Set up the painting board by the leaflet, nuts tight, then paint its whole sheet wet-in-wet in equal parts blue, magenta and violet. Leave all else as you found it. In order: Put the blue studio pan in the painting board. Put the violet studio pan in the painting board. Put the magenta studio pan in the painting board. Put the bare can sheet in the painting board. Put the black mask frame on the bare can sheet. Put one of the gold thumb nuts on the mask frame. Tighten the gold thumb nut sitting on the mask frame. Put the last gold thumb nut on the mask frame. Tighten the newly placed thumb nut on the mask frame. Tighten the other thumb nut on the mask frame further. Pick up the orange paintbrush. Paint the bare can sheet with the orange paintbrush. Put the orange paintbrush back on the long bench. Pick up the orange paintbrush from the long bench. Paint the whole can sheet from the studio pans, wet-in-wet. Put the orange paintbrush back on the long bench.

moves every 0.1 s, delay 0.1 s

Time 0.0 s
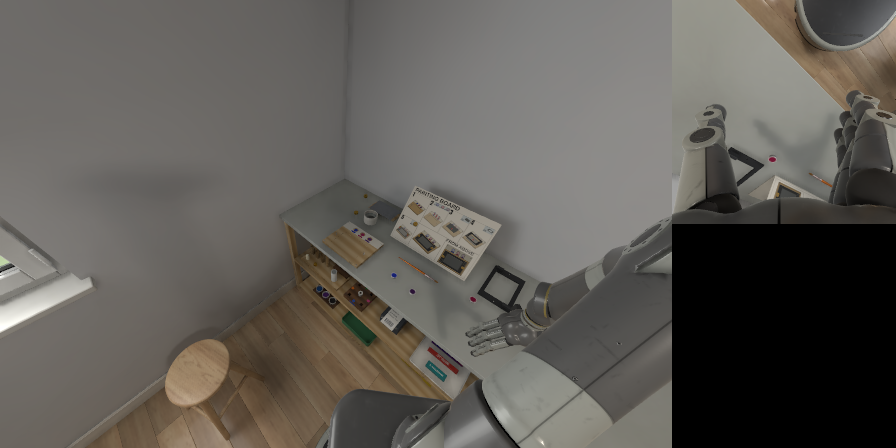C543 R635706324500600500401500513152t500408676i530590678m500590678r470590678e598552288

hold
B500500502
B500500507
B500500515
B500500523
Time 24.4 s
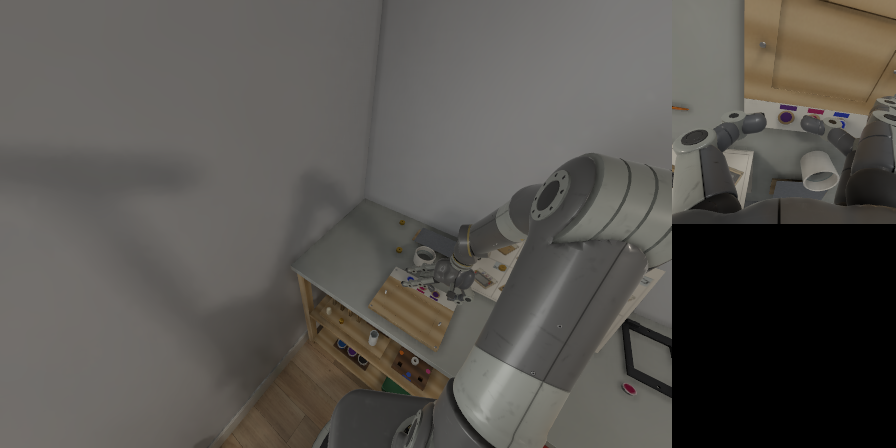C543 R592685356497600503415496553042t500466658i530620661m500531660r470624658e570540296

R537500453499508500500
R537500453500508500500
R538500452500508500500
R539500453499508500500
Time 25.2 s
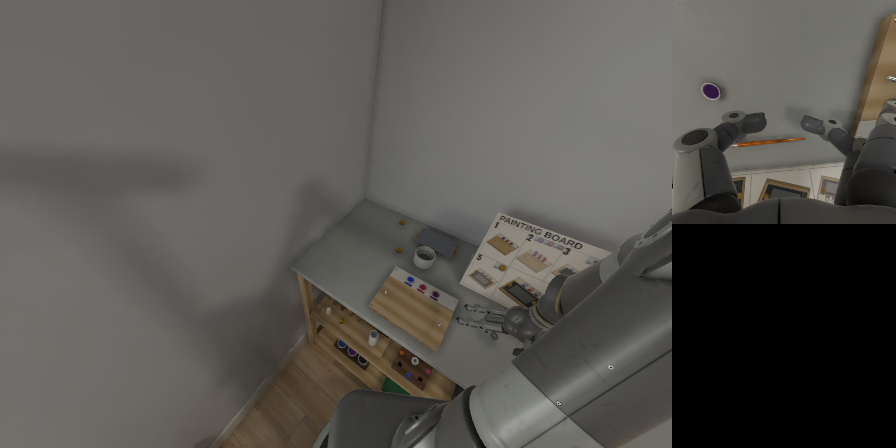C543 R625685314497600503431495572042t500466658i530624657m500531660r470624657e580537276

R530502463499506500500e511504492
R524503470499505500500
R519504477499504499500
R511505486499503499500
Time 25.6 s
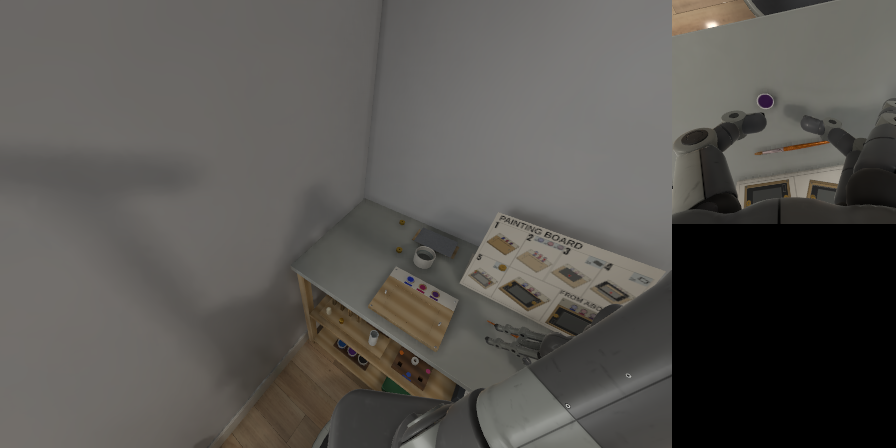C543 R638686297497600504438495578042t500466658i530624657m500531660r470624657e585538271

R505506495
hold
R500501500500500500500
hold
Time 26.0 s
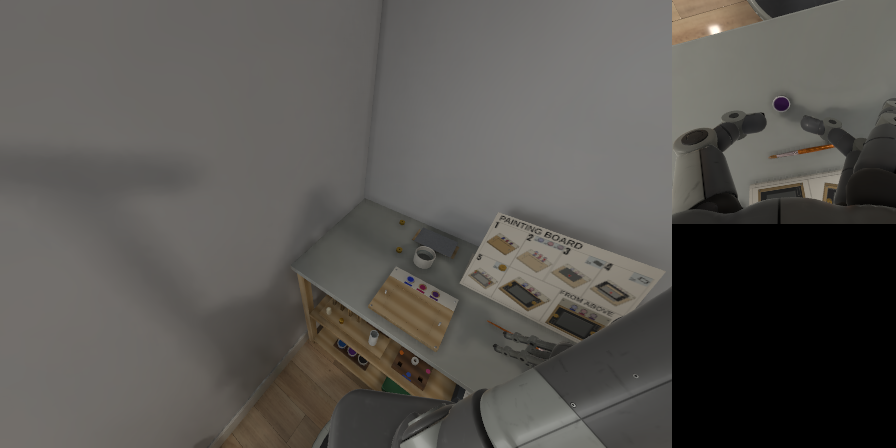C543 R641688294498600503440496580042t500466658i530624657m500531660r470624657e588539271

R500500500
R500501500500501500500
R500509500500507499500
R500517499500512499500
R500520499500509500500
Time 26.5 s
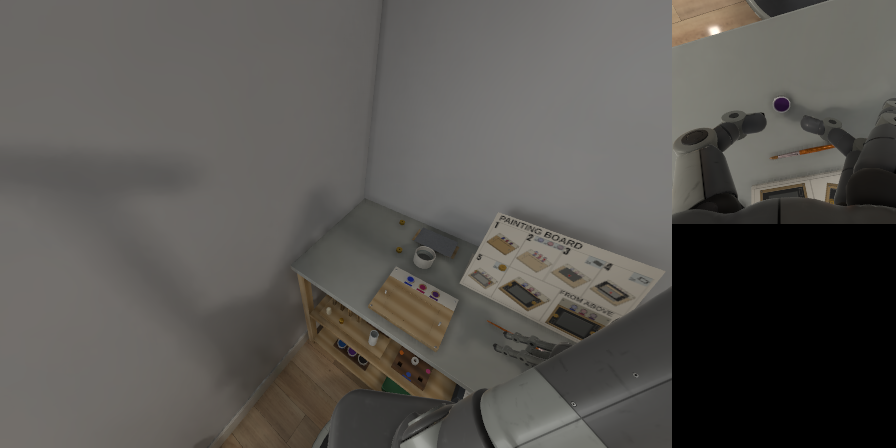C543 R641690294498600503444496583042t500466658i530624657m500531660r470624657e589540272

R500517500
R499514500
R499511500
R499509500
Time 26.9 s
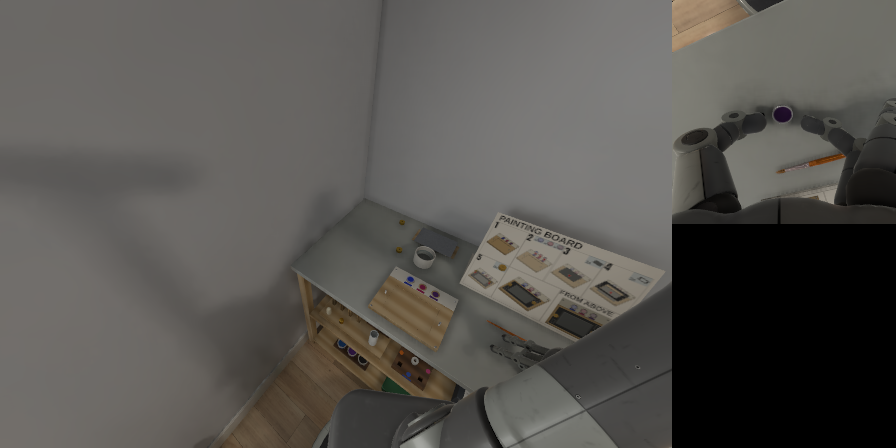C543 R641697293498600503450496587042t500466658i530624657m500531660r470624657e594544274

R500506500
R500503500
hold
hold
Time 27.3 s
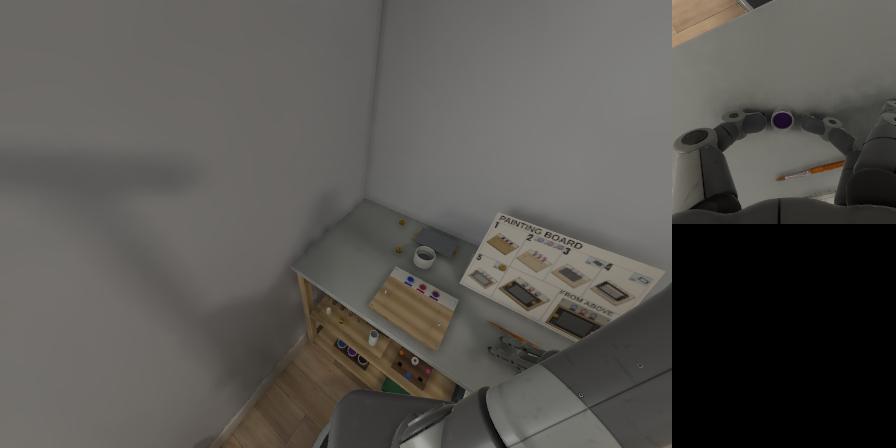C543 R641700293498600503450496587042t500466658i530624657m500531660r470624657e596545274

Rt500505500m500496500
Rt500506500m500495500
Rm500495500
Rt500504500m500495500
Rt500503500m500495500
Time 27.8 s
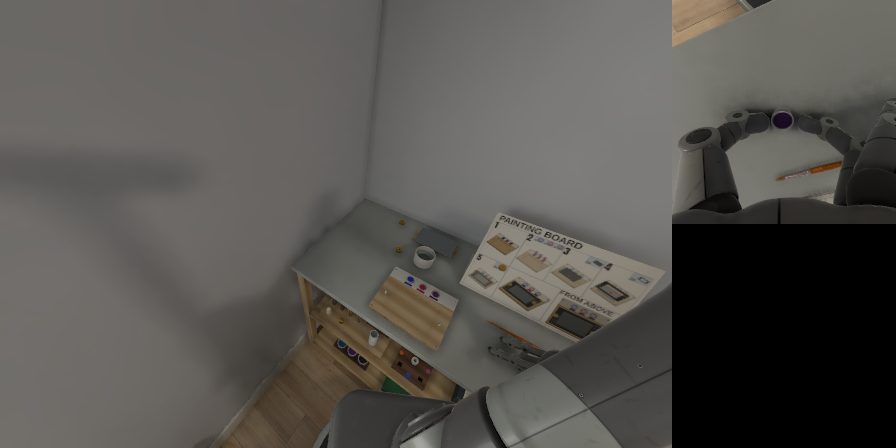C543 R641700293498600503450496587033t500471658i530624657m500527660r470624657e596545274

Rt500503500m500495500
Rt500503500m500495500
Rt500504500m500495500
Rt500500499m500499500
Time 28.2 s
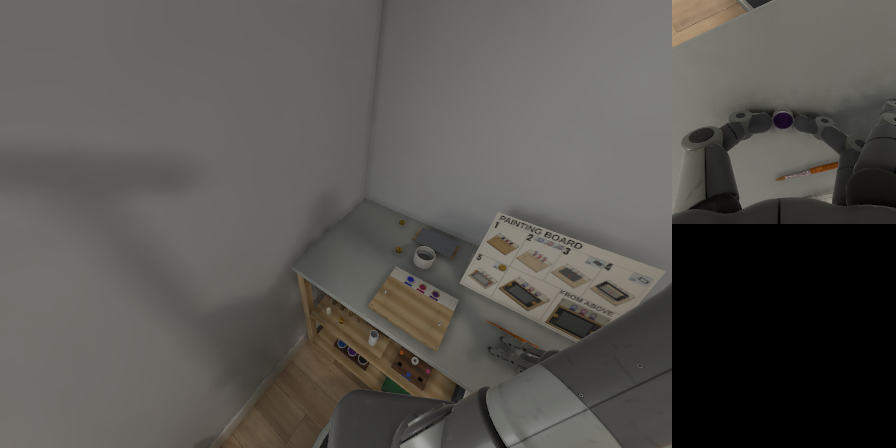C543 R641700293498600503450496587024t500474658i530624657m500521660r470624657e596545274

Rt500500498i500499500m500497498r500499501
Rt500502498i500495504m500495497r500493506
Ri500493506
Ri500492506m500496499r500492506
Rt500503499i500492506m500496499r500492506
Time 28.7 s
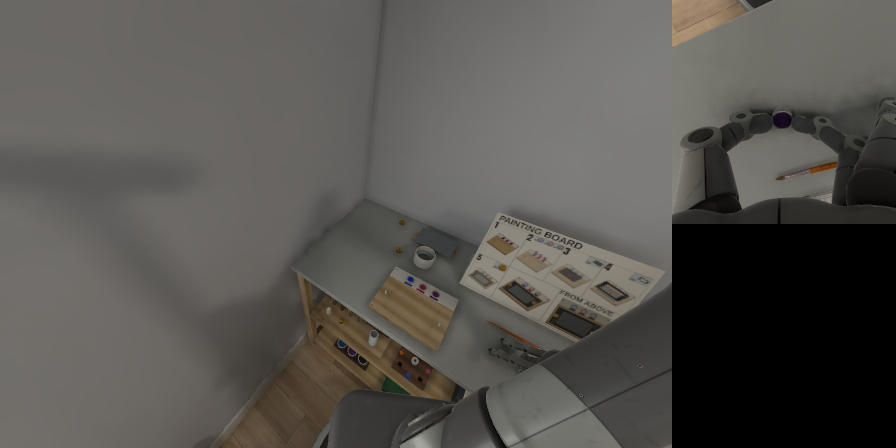C543 R641700293498600503450496587022t500474657i530619661m500519659r470619662e596545274

Ri500492506r500492506
Ri500492505r500492505
R500498500i500492505r500492505
R500494500i500492505r500493504
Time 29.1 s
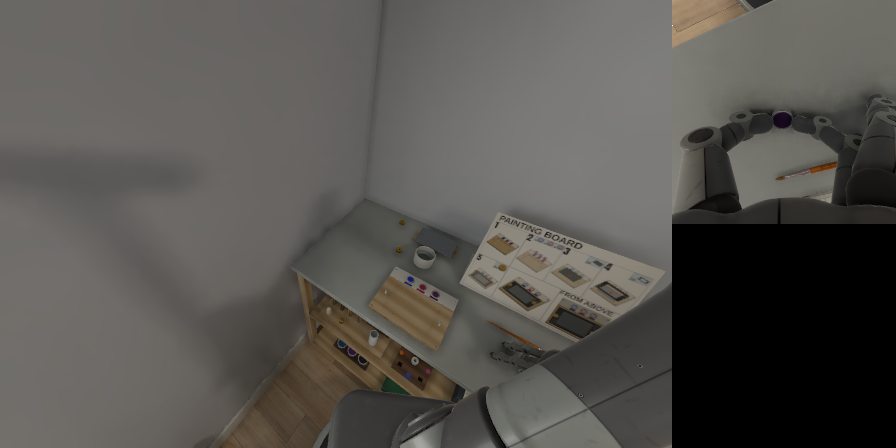C543 R641700293498600503450496587022t500474657i530609669m500519659r470609669e596545274

R500490500t500503499i500492504m500495498r500493504
R499486502500501500500
R495478508500504500500
R488473517500508500500
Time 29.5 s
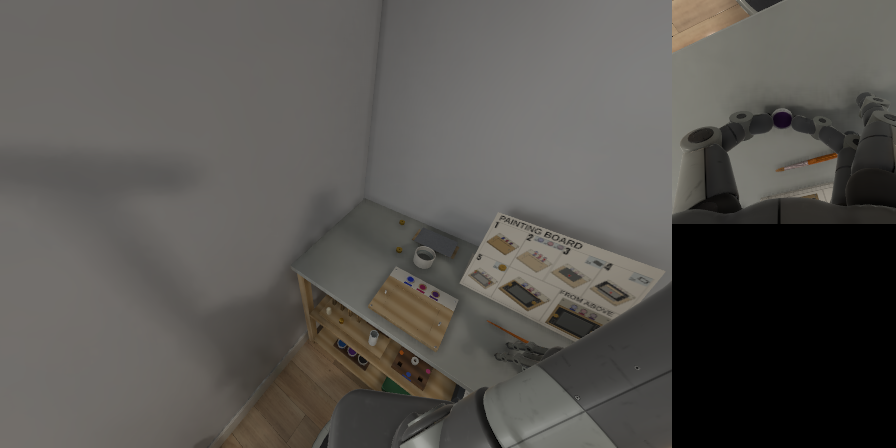C543 R640693295499600504453496588021t500474657i530600673m500519660r470602673e590541274

R479477530500514500500
R472485541500519500500
R468492547499521500500
R466496548499522501500r500498501
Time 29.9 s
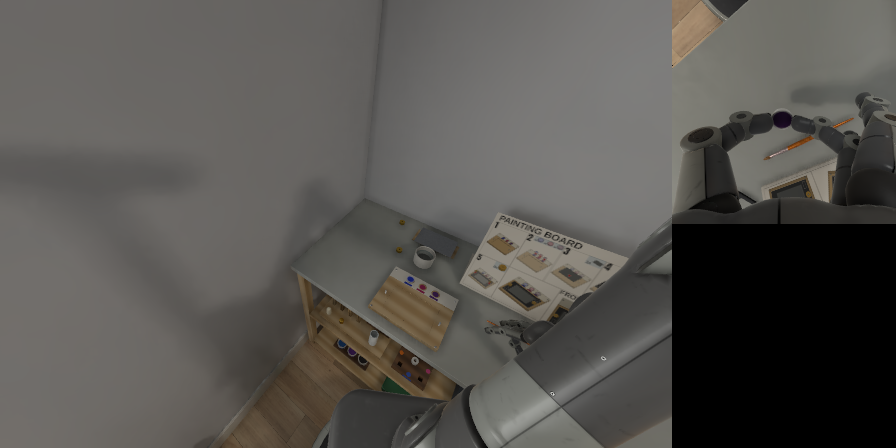C543 R631686309500600504474496596021t500474658i530600673m500519660r470601673e581537278

R466499549500523501500
R466500549501523500500
R465500550501523500500
R465500550500523500500
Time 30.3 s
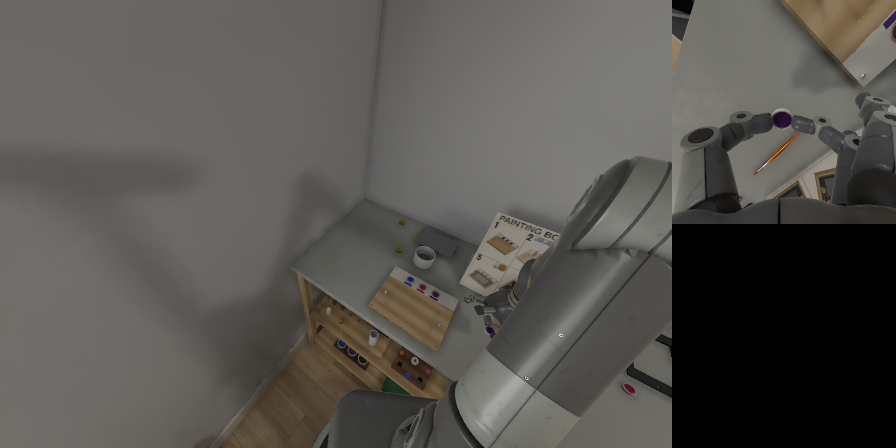C543 R616685331501600503509497600021t500474658i530600673m500519660r470600674e571537289

R466500550500523500500
R466501549501522500500
R469501544501520500500
R473501539501518501500
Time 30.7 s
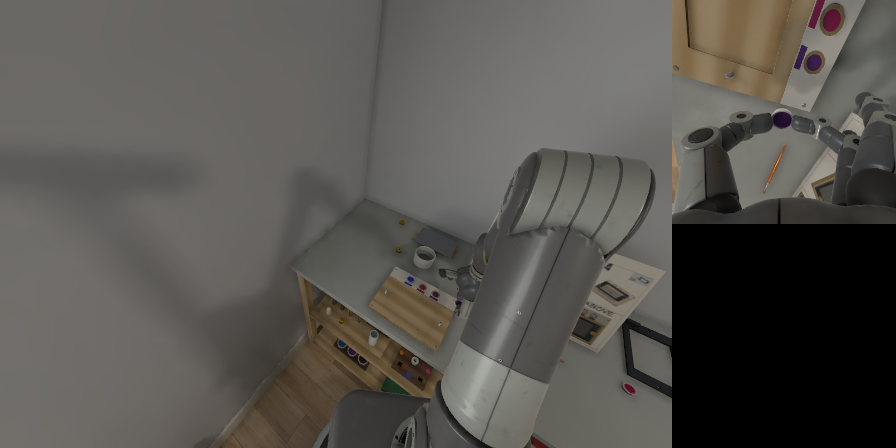C543 R601686353502600503542497591021t500474658i530600673m500519660r470600674e561540300

R478502532501515501500
R483504524500511500500
R489505515500506500500
R496506507501503500500
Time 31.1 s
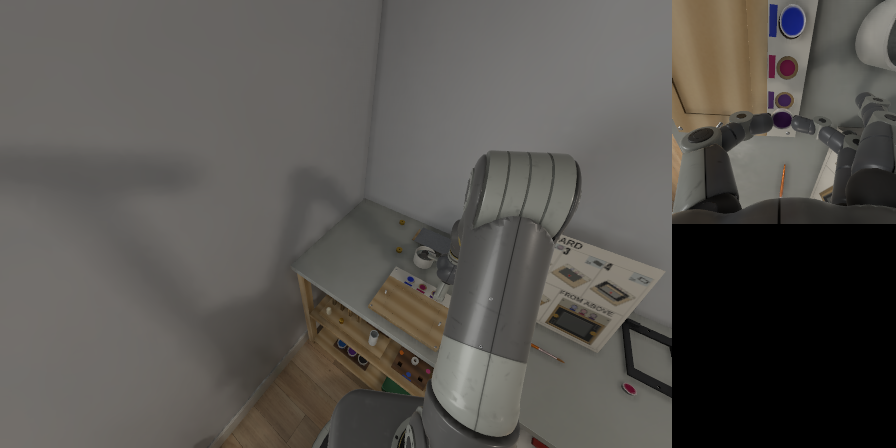C543 R592687366502600502560497580021t500474658i530600673m500519660r470600674e554544309

R500504502
hold
hold
hold
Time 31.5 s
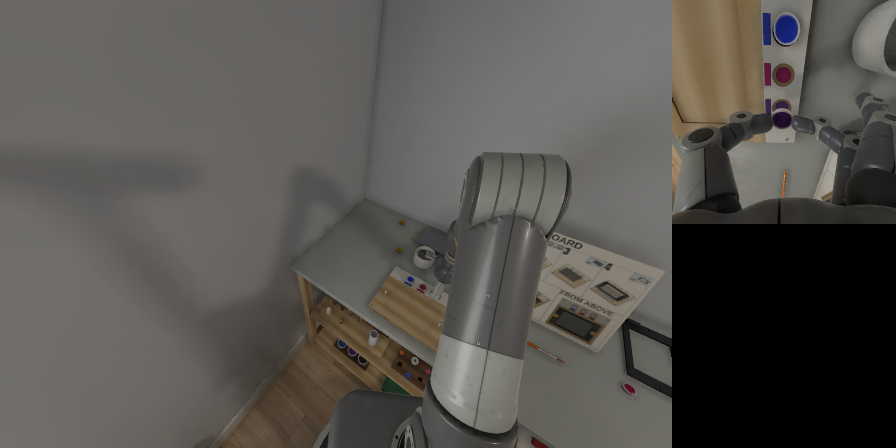C543 R592688367502600503561496579021t500474658i530600673m500519660r470600674e554545311

R500507499
R500513500
R500515500
R500512500
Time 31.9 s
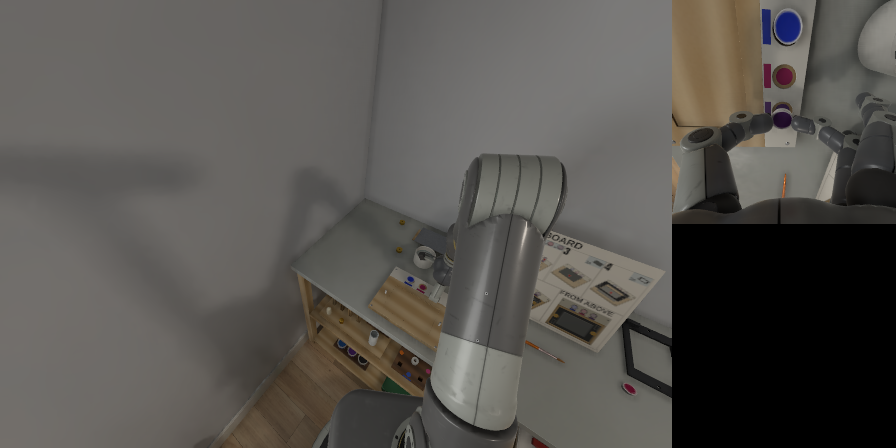C543 R592693366502600503561497579021t500474658i530600673m500519660r470600674e555547313

R500509500
R500506500
R500503500
R500501500
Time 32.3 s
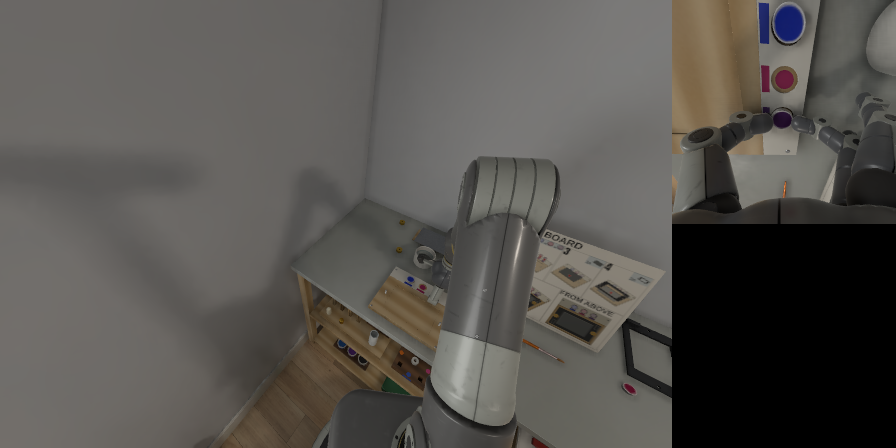C543 R592696366502600503561497579021t500474658i530600673m500519660r470600674e555549315

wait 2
Rt500502499m500497499
Rt500499500m500499500
Rt500498500m500502500
R500499500t500497500m500503500
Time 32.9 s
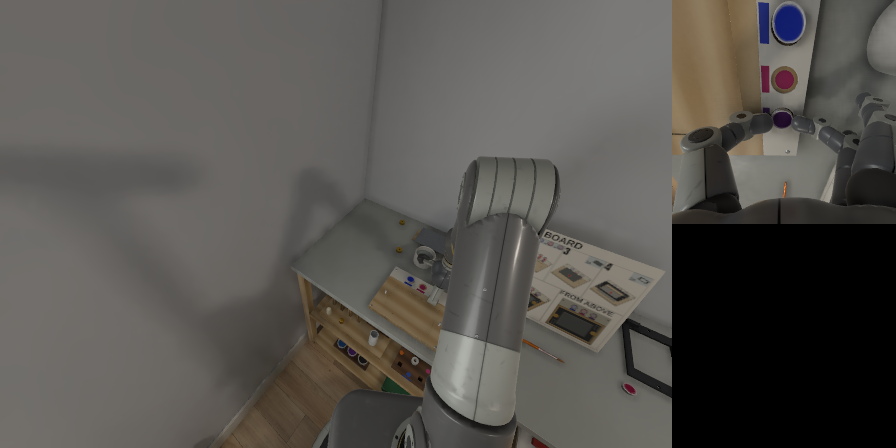C543 R592696367502600503561496579022t500474657i530600673m500519660r470600674e556549315

R500496500t500494500i500504498m500508500r500505498
R501490499t500493500i500513493m500511500r500514491
R503479498500502500500i500515491r500516490
R507469495500504500500i500515490r500515489
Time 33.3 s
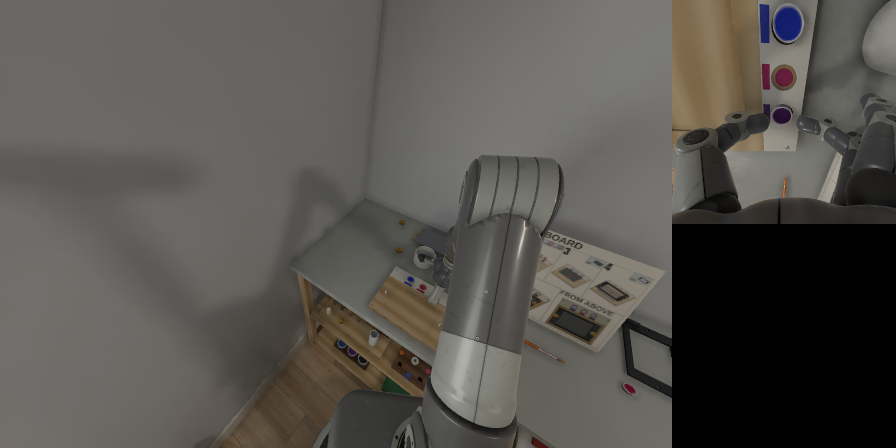C543 R592691366502600503562496578038t500468657i530610668m500529660r470611667e554546312

R520468487499508500500i500513490r500512491
R534474478499514500500r500508493
R544483472499519500500i500506495r500505496
R548491469500521500500r500503498
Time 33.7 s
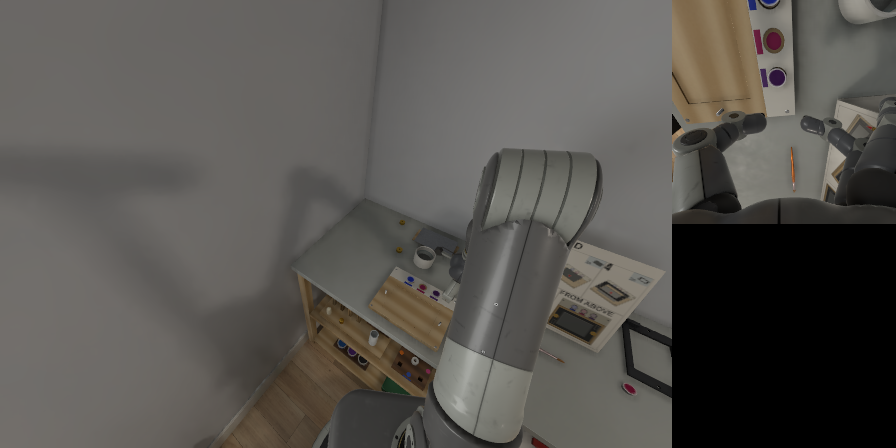C543 R603680359503600503574496568042t500466657i530622659m500531660r470622659e555542305

R551497467500521500500
R552499466499521500500
R552500466499522500500e518507503
R551500467500522500500r500501499e519508504
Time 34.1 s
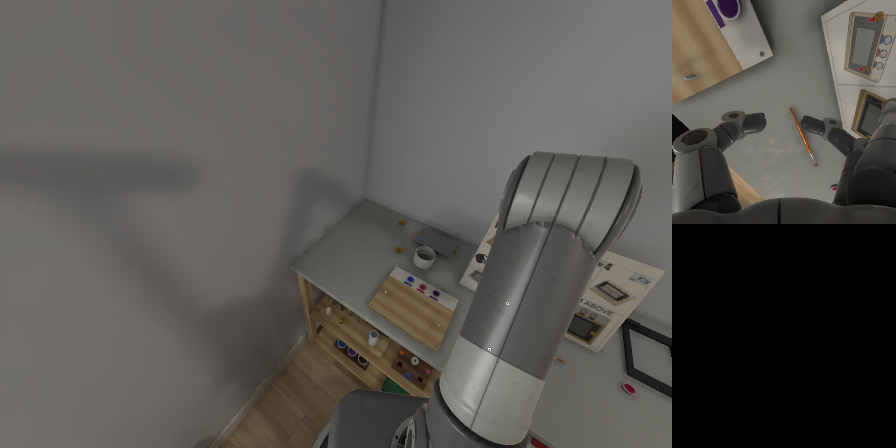C543 R625679344503600501592497540042t500466657i530624657m500531660r470624658e562542303

R552500466500522500500
R553500466500522499500
R552500466500522499500
R551500467500522500500
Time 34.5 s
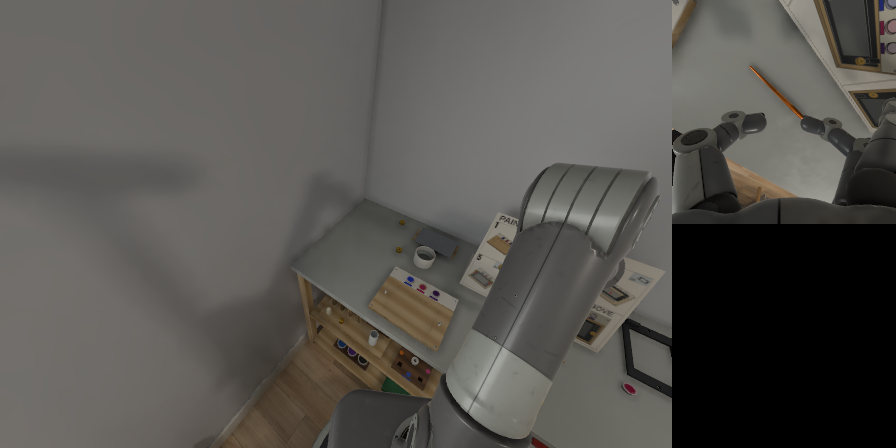C543 R648679329503600500600497507042t500466657i530624657m500531660r470623658e572546304

R552500466500522499500
R552500466500522499500
R552499466500522499500
R552500466500522499500
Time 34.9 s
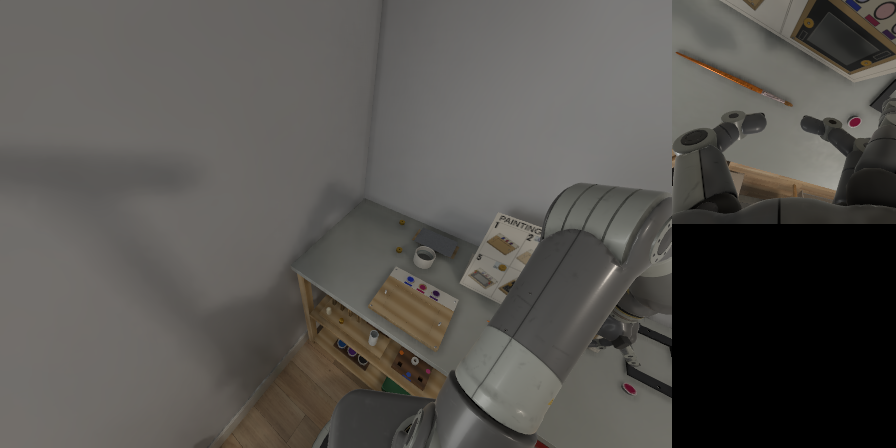C543 R674679312503600499595497468042t500466657i530624657m500531660r470623658e589556305

R551502466500522499500
R549503468500521499500
R546506471500519499500
R540510474500516499500
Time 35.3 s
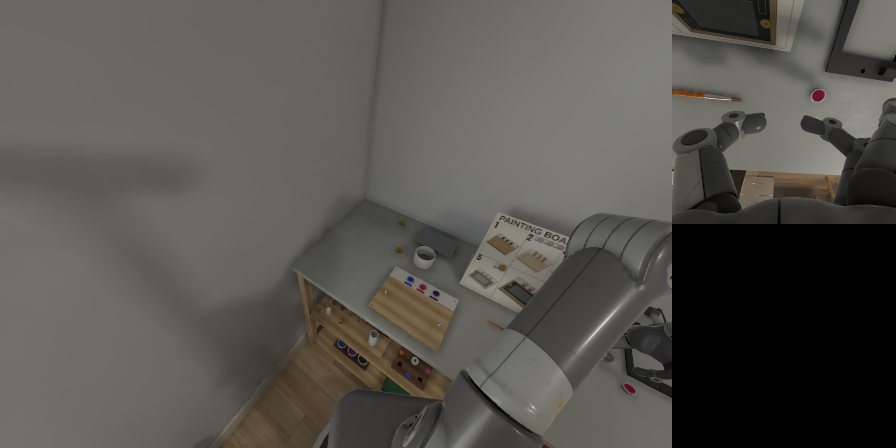C543 R693680299502600497582497442042t500466657i530624657m500531660r470623658e601565303

R530514480500512499500
R520516486500509499500
R510514494
R504511499501501499500
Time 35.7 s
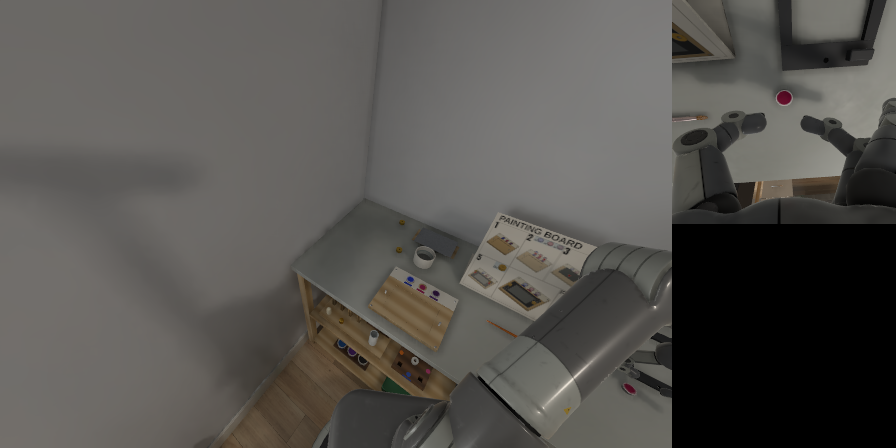C543 R705686290501600497570497429042t500466657i530624657m500531660r470623658e613577300

R500505500
hold
hold
R500500500
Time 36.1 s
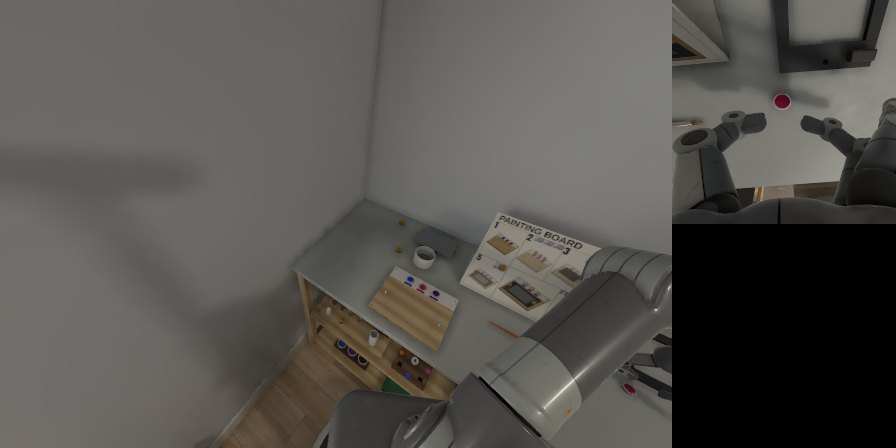C543 R705688290502600498570497429042t500466657i530624657m500531660r470623658e614579299

R501502500
R502510501
R503518503499500499500
R502519502
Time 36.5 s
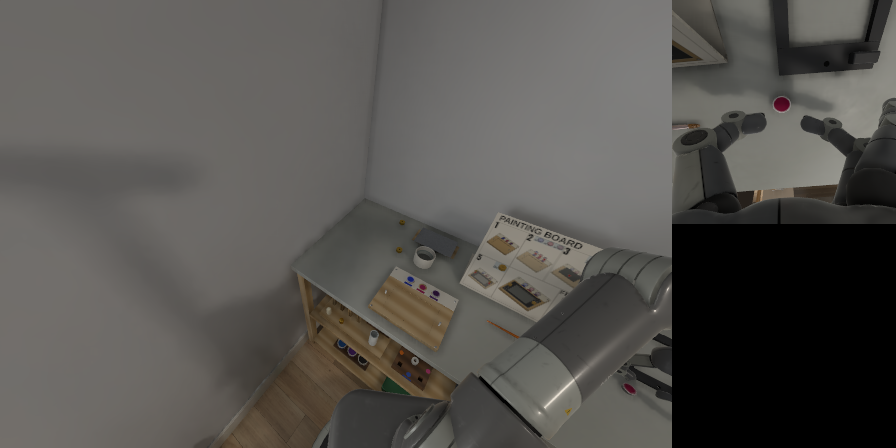C543 R706692291502600497570496429042t500466657i530624657m500531660r470623658e615581300

R500517501
R500514499
R500512500
R499509501
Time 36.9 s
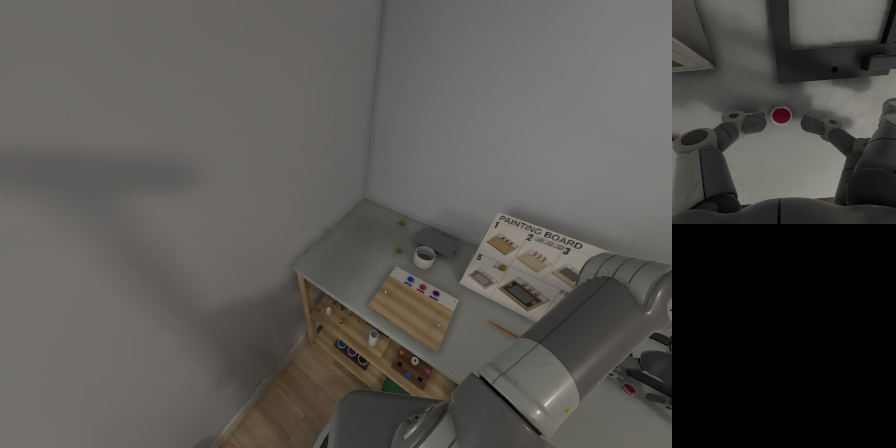C543 R706698291503600497570496429042t500466657i530624657m500531660r470623658e616584300

R499506501
hold
hold
hold
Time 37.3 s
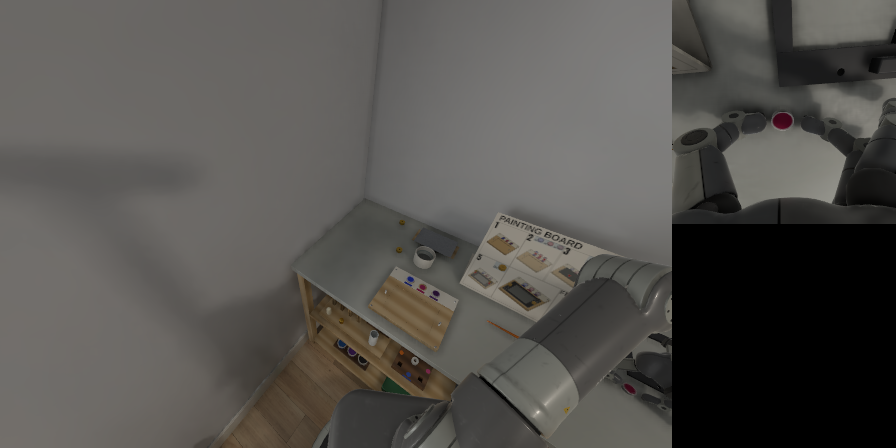C543 R706701291503600497570496429042t500466657i530624657m500531660r470623658e617586300

Rt500506500m500495500
hold
hold
Rt500504500m500495500
Rm500495500
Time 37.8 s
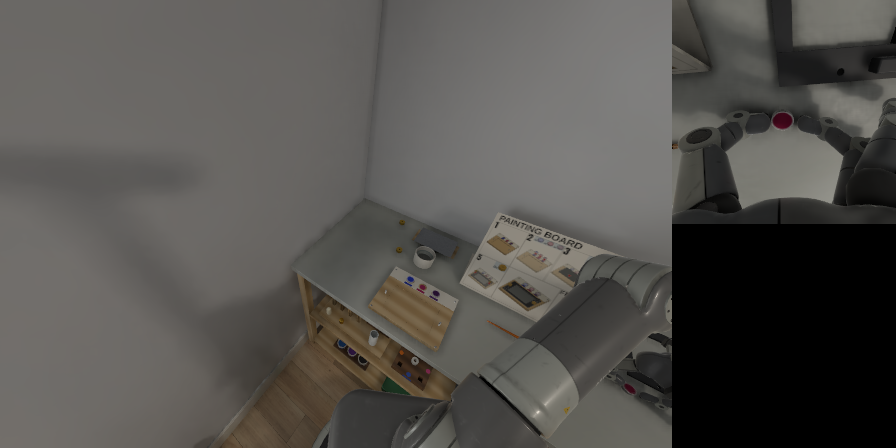C543 R706700291503600497570496429032t500471657i530624657m500527660r470623658e617586300

hold
Rt500503500m500495500
Rt500503500m500495500
Rt500504500
Rt500500499i500499501m500498499r500501499
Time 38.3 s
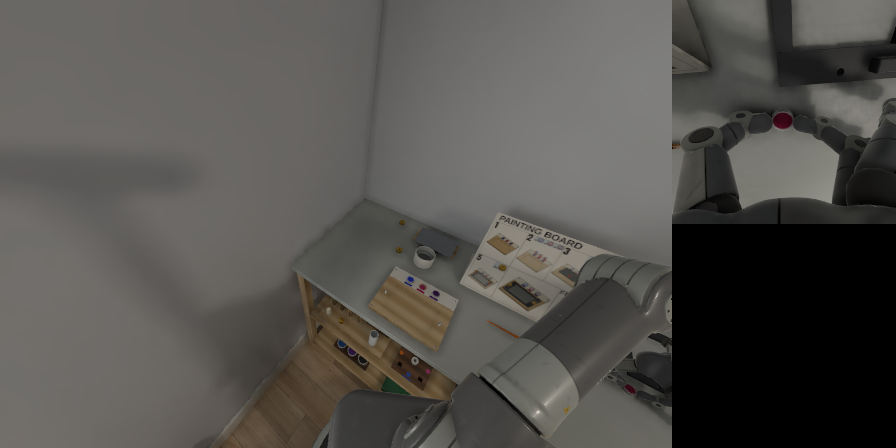C543 R706700291503600497570496429024t500474658i530624657m500521660r470623658e617586300

Rt500501498i500493506m500496497r500497502
Rr500493505
Rt500503499i500492506m500495498r500493506
Ri500492506r500496503
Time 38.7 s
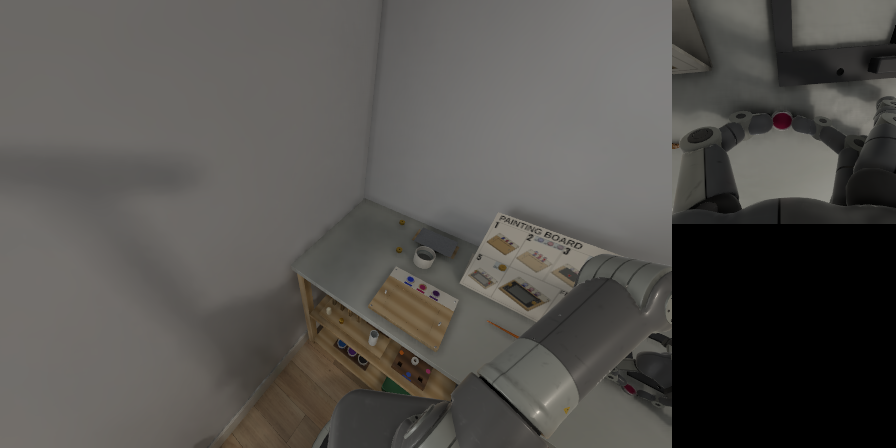C543 R706700291503600497570496429022t500474657i530618662m500520659r470615665e617585300

Ri500492506r500499501
Ri500492505m500496499r500499501
Ri500492505
R500499499i500493504
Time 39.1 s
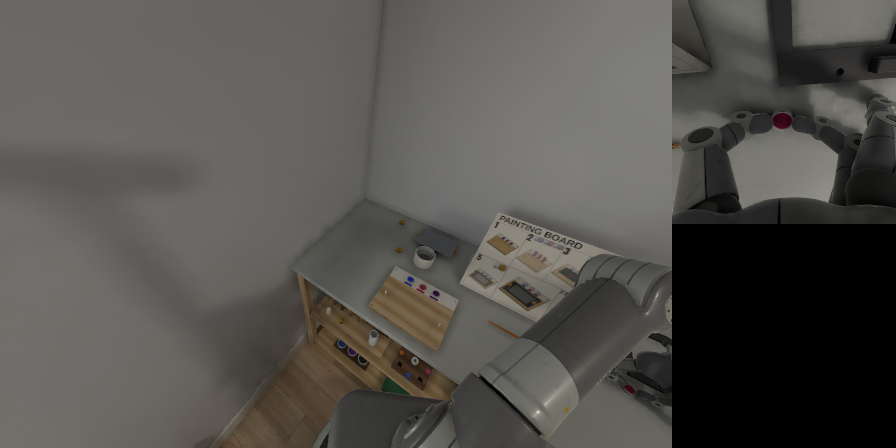C543 R706700291503600497570496429022t500474657i530608669m500520659r470611668e617585300

R500496500t500503499i500492504
R500491500
R500487500
R494481503500499500500
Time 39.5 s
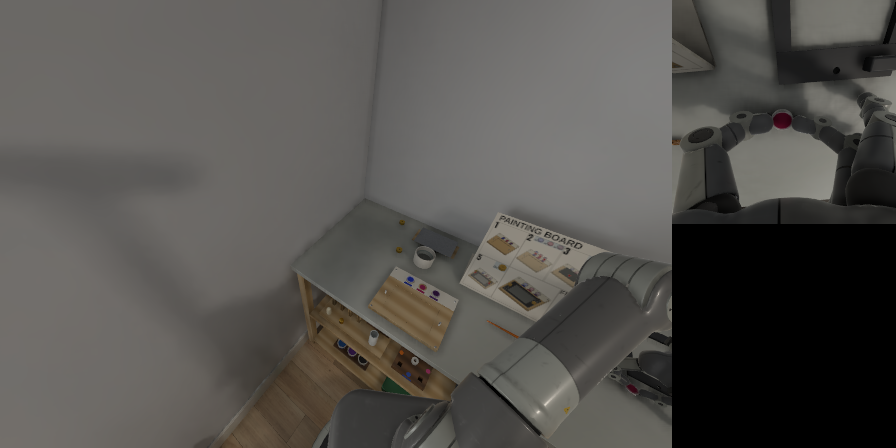C543 R706697291503600497570496429022t500475657i530601673m500520660r470611668e616584300

R485474510500496500500
R473473519500493500500
R460481526500491501500
R452490531500489501500
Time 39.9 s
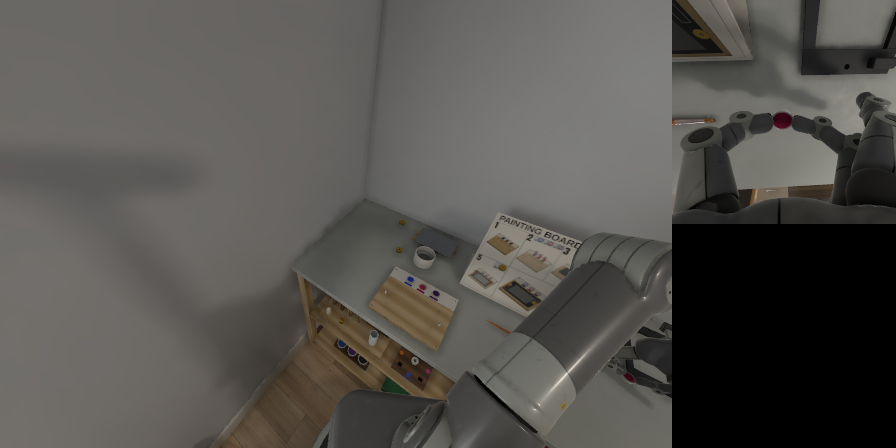C543 R698687297504600498575496434022t500475657i530601673m500520660r470611668e609575302

R449496533500488501500
R447498534499487501500
R447499534499487501500
R447500534500488501500
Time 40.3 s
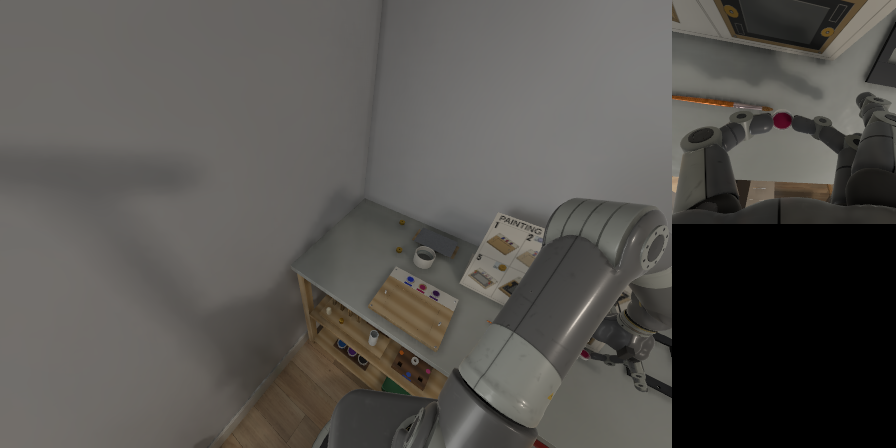C543 R675686312504600498586496450022t500475657i530601673m500520660r470611668e593562308

R447500534500488501500e464484509
R447500535500487501500
R447500535499487501500
R448500534499487500500
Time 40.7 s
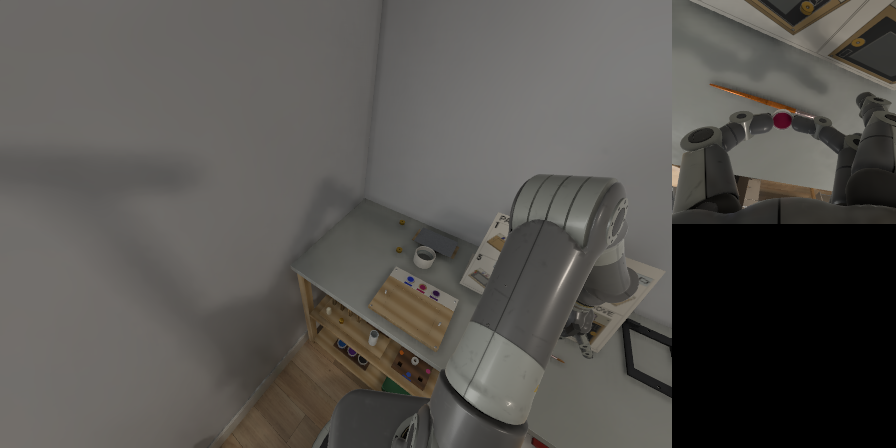C543 R649685329504600499595496470022t500475657i530601673m500520660r470611668e573552312

R447500534500488500500
R446500534500488501500
R447500534500487501500
R448500535500487501500
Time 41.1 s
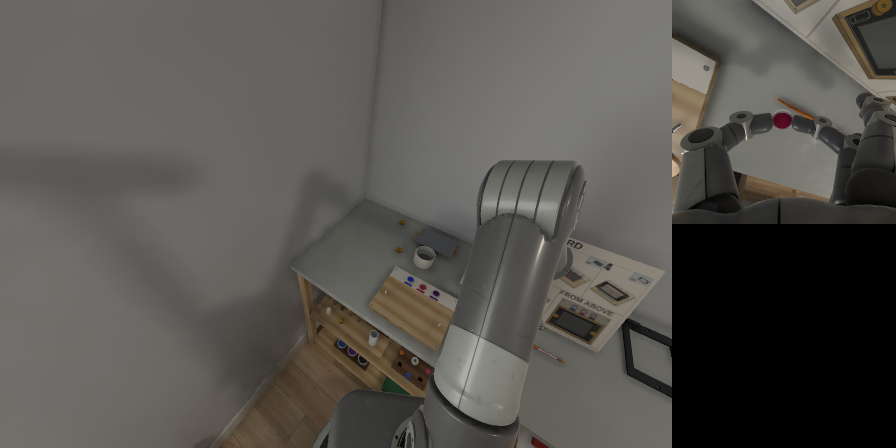C543 R628685343504600499599496486022t500475657i530601673m500520660r470611668e563549312

R447500535500487501500
R447500534500488501500
R448500533500488501500
R450501532500488501500
